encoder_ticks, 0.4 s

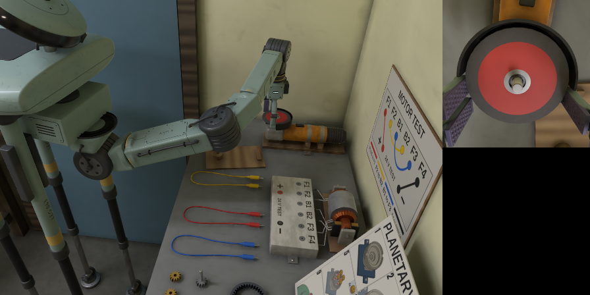R joints -8 106 -80 72 -77 104 -115, 633 426 958, 0 0 -100, 32 -95 0, 97. Torso joints 579. Base. Camera 814 -666 1633, -26 76 -60, 95 32 1
1952,3259,1142,2869,1171,3235,740,97,579,0,0,2048

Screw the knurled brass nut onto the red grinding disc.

1952,3258,1141,2870,1171,3234,740,108,578,0,0,2048
